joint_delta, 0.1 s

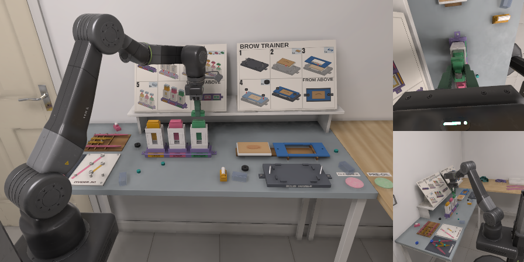R joints 31 46 57 0 77 59, 553 -376 1049, 0 0 -100, -100 1 0, 25. Torso joints 485. Base. Camera -442 -462 1504, 87 8 -48, 7 -100 -5

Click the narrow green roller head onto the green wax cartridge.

R501502506500492498475
